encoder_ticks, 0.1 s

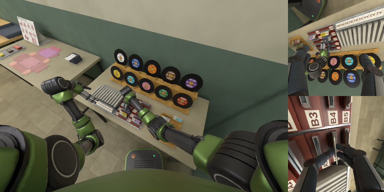R joints -38 30 63 -11 -83 -111, 512 160 70, -33 29 -90, -79 43 43, 0, tips 0 -9 145, 12 7 147, -12 7 146. L joints 31 16 126 18 -104 -155, 502 363 315, 16 -42 -89, 82 56 -12, 126, tips 0 75 145, 12 -74 147, -12 -74 147. Torso joints 726. Base. Camera 105 1 878, 56 -1 -83, -2 -100 0
1621,2391,2767,1918,1101,791,0,0,-9,145,12,7,147,-12,7,146,2399,2229,3486,2252,862,286,126,0,75,145,12,-74,147,-12,-74,147,726,0,0,2048

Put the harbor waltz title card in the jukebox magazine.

1621,2390,2767,1918,1101,791,2,0,-11,145,12,9,147,-12,8,146,2399,2229,3486,2252,861,286,126,0,75,145,12,-74,147,-12,-74,147,726,0,0,2048
